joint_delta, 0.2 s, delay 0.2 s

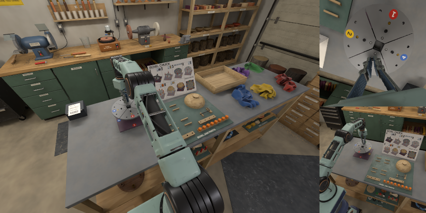R joints 1 67 7 37 -6 76 145, 723 16 132, 0 0 -100, -62 79 0, 9. Torso joints 455. Base. Camera -6 100 716, 66 -31 -68, -43 -90 0

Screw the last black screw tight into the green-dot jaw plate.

R500500500500501501504511 B500500500
